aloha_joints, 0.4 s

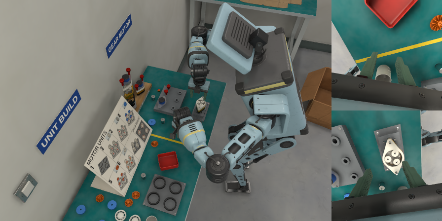R joints 113 17 -86 117 88 -94 22, 367 -15 131, 0 0 -100, -98 21 0, 65. L joints 108 58 -84 120 85 -91 -69, 433 259 102, 0 0 -100, 75 -66 0, 40. Torso joints 406. Base. Camera 364 1060 1395, 11 -60 -79, -99 -13 -4
[1.881, 1.007, -1.475, 2.099, 1.483, -1.583, -1.206, 0.36, 1.964, 0.303, -1.499, 2.044, 1.537, -1.645, 0.379, 0.59, 0.406, 0.000, 0.000, 0.000]

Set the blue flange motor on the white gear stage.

[1.878, 1.007, -1.476, 2.099, 1.481, -1.581, -1.207, 0.36, 1.970, 0.291, -1.495, 1.693, 1.521, -1.638, 0.031, 0.53, 0.407, 0.000, 0.000, 0.000]
